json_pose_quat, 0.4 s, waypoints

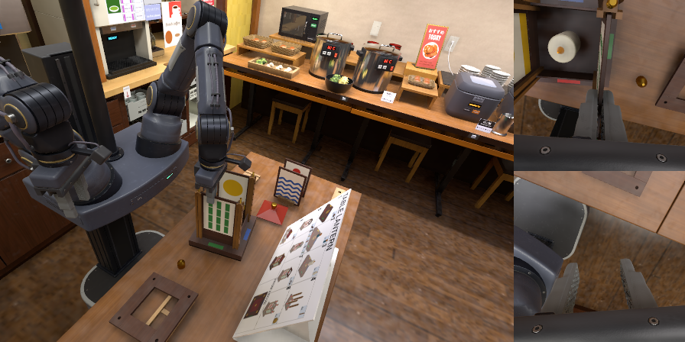R 241 -282 312, 0 0 -100, 45 -89 -1, 42. L 412 -27 216, 0 0 -100, 20 -98 0, 4. Base. Camera 733 -510 772, -30 74 -61, 89 45 11
{"right": {"position": [0.241, -0.282, 0.312], "rotation": [0.003, -0.973, -0.231, 0.001], "gripper": 0.042}, "left": {"position": [0.412, -0.027, 0.216], "rotation": [0.001, -0.995, -0.100, 0.002], "gripper": 0.004}, "base": [0.000, 0.000, 0.000]}

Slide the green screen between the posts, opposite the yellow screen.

{"right": {"position": [0.240, -0.282, 0.312]}, "left": {"position": [0.412, -0.027, 0.218], "rotation": [0.000, -0.995, -0.100, 0.001], "gripper": 0.018}}
